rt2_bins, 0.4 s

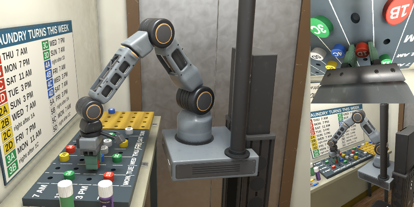R 445 200 47, 0 0 -100, 19 98 0, 32. Base. Camera 328 1158 540, -9 -95 -29, -99 10 -2

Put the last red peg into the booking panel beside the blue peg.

0 128 128 116 128 128 128 255 128 128 128
